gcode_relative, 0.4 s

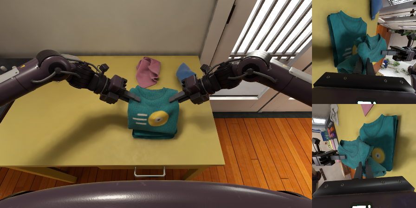R 458 -68 944, 0 76 -65, -1 -65 -76, 7. L 459 78 946, 0 -76 -65, 0 -65 76, 11. Base. Head 0 56. Camera 126 0 1418, 56 0 -83, 0 -100 0

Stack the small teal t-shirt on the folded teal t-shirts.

T1 G91 G1 X17.2 Y1.6 Z-20.1 A0.0 B0.0 C0.0 S5.9
T2 G91 G1 X16.8 Y1.5 Z-20.4 A0.0 B0.0 C0.0 S6.1
